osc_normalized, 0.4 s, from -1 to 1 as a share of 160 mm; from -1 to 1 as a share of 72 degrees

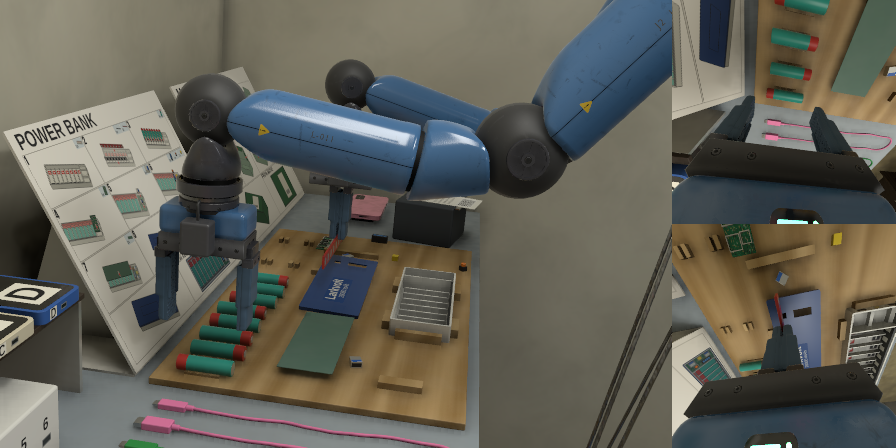R 537 -112 78, 0 2 -100, -100 1 0, 2. L 621 280 83, 0 0 -100, -100 1 0, 78. Base. Camera 359 1089 435, 14 -95 -28, -98 -17 7

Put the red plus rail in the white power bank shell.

[-0.461, 0.391, 0.000, 0.013, -0.004, 0.003, 1.00, 0.000, 0.000, 0.000, 0.000, 0.000, 0.000, -0.66, 0.000, 0.000, 0.000]
